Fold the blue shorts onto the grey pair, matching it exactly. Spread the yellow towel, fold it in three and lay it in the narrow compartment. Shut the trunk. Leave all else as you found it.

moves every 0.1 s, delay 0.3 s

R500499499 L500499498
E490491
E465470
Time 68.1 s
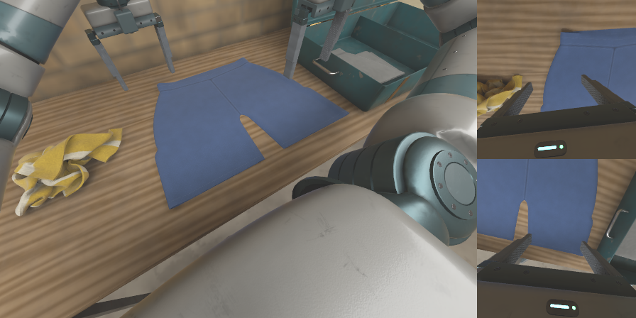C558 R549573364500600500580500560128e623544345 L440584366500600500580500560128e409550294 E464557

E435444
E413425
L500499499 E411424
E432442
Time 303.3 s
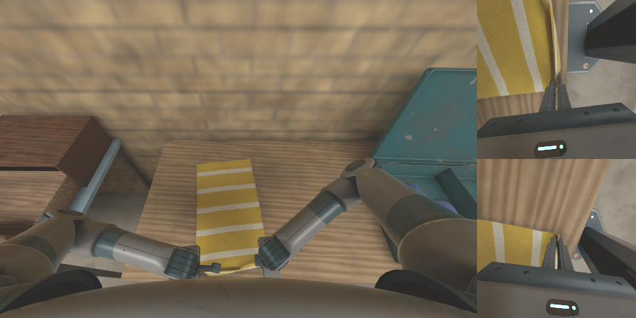C554 R529711268500600500512500401006e597620312 L467711261500600500512500401006e385632279 E500554

R500486509 L499486509
R500484510 L498484510
R499482512 L498482512500501501500
R499481513 L498481514
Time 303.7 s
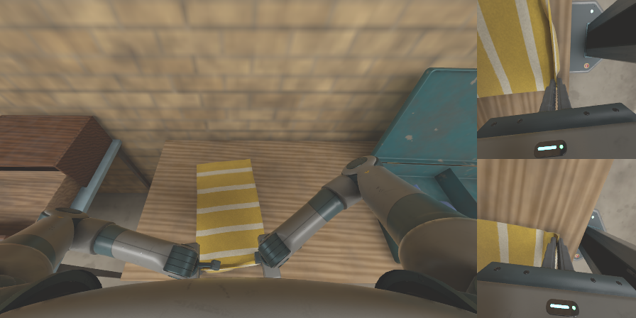C554 R529709270500600500511500401006e597618313 L467709263500600500512500401005e385631279 E500554

R499480516 L498480516
R499479517499500500500e501477515 L498479517499500500500
R499478519498500500500 L498477518
R498476520 L498476520498500500500
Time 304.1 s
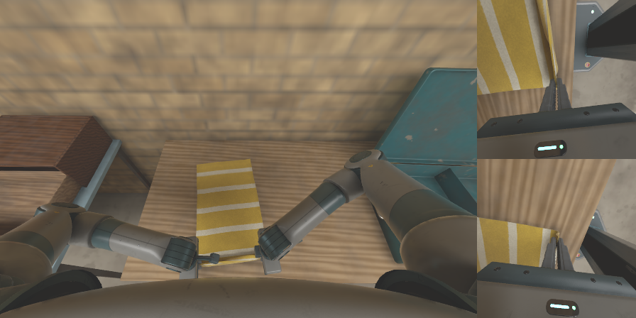C554 R528703275500600500512500401006e598612317 L466703268500600500511500401005e383627284 E500554

R498475522498500499500 L498475521498500500500
R498475523498500499500 L498476523498500500500
R497476524497500499500 L498476525498500500500
R497477526497500500500 L497477526497500500500
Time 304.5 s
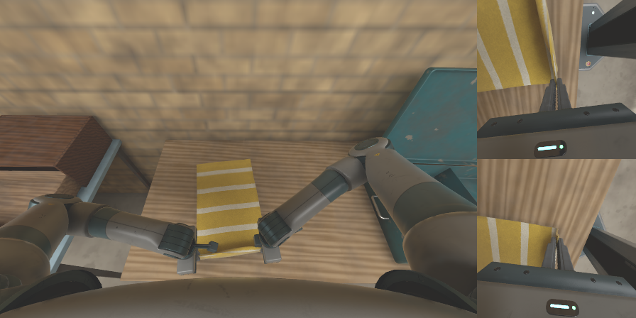C554 R528695281500600498512498401006e599603322 L465695274500600498511498401005e382621289 E500554

R497478529497500500500 L497477528497500500500e495474520
R497478531496500500500 L497479530496500500500
R496480533496500499500e502467512 L497480533496500500500
R496482534495500499500e501469510 L497482534495500500500
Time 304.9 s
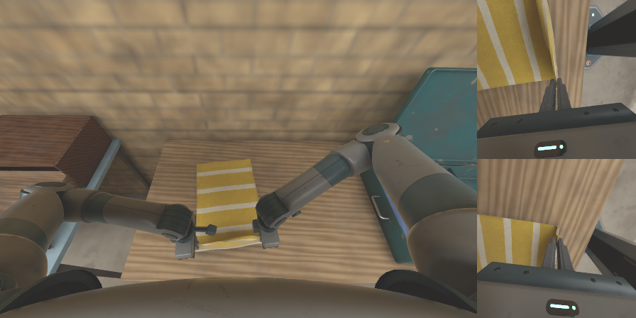C554 R527687290501600495511495401006e600594326 L464687282500600495511495401005e380614294 E500554

R496487534496500499500e500475508 L496486535495500499500
R496492534496500500500e500482505 L496493534496499499500
R497502533496500500500e498489504 L496502533496499499500
R497509532496500500500 L496510532496500500500
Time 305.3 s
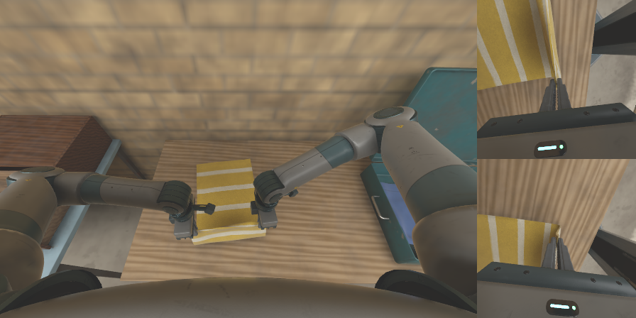C554 R526682299501600491512491401006e601586329 L463682292500600491511491401005e379608299 E500554

R497516532496500500500 L497516532496500500500
R497521531496500500500 L497520531497500500500
R497523529497500499500 L497522529497500500500
R497523526497500499500 L497523526497500500500
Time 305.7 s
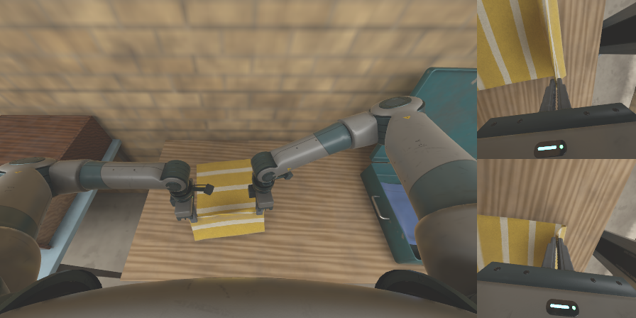C554 R524682312502599485512485402006e600581330 L461682305501599485512485402005e378602302 E500554

R498522523497500500500 L497522524497500499500
R498522521497500500500 L497522521497500499500
R499522519498500500500 L498522519
R499522518498500500500 L499522518498500500500
